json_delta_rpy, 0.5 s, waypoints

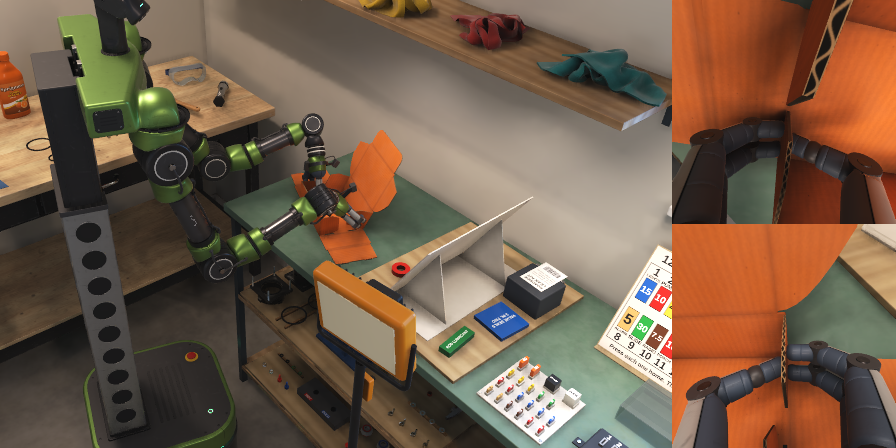R 678 -108 44, 73 -2 -68, -2 -100 0, 0, tips 0 -6 126, 12 10 130, -12 9 130. L 609 118 8, -10 1 -100, -1 -100 0, 0, tips 0 7 127, 12 -7 129, -12 -9 129. Base. Camera -149 -1681 1315, 35 73 -59, 92 -40 5

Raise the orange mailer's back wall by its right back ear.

{"right": {"position": {"x": -3.3, "y": 2.4, "z": -38.3}, "rotation": {"roll": -0.1, "pitch": -1.3, "yaw": 0.5}, "thumb": {"thumb_x": 0.0, "thumb_y": 11.6, "thumb_z": -6.9}, "index": {"index_x": 0.0, "index_y": -14.6, "index_z": -7.2}, "middle": {"middle_x": 0.0, "middle_y": -11.9, "middle_z": -7.0}}, "left": {"position": {"x": -0.2, "y": -1.3, "z": -6.1}, "rotation": {"roll": -0.1, "pitch": 0.2, "yaw": 0.3}, "thumb": {"thumb_x": 0.0, "thumb_y": -2.9, "thumb_z": -0.9}, "index": {"index_x": 0.0, "index_y": 2.9, "index_z": -2.0}, "middle": {"middle_x": 0.0, "middle_y": 3.5, "middle_z": -1.1}}, "base": {"forward": -0.2, "left": 0.0, "turn_left": 0.0}}
